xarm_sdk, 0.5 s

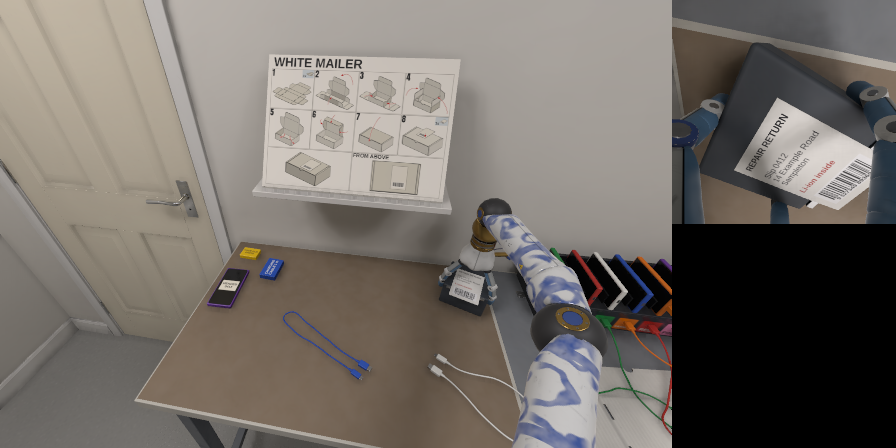R 686 -111 55, 1 0 -100, -94 34 -1, 121, tips 0 -60 150, 66 31 148, -65 30 148. Base. Camera 25 166 720, 79 13 -60, 17 -99 0
arm.set_servo_cartesian([685.9, -111.1, 55.2, -179.3, 0.1, -109.8])
arm.set_gripper_position(721)
arm.move_thumb(0.0, -60.1, 150.2)
arm.move_index(66.1, 30.9, 147.6)
arm.move_middle(-65.2, 29.9, 148.0)
base.move(0.0, 0.0, 0.0)

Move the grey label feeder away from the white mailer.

arm.set_servo_cartesian([685.9, -112.0, 54.7, -179.8, 0.1, -109.8])
arm.set_gripper_position(771)
arm.move_thumb(0.0, -66.5, 150.1)
arm.move_index(70.6, 34.2, 147.5)
arm.move_middle(-69.3, 33.6, 147.9)
base.move(0.0, -0.3, 0.0)
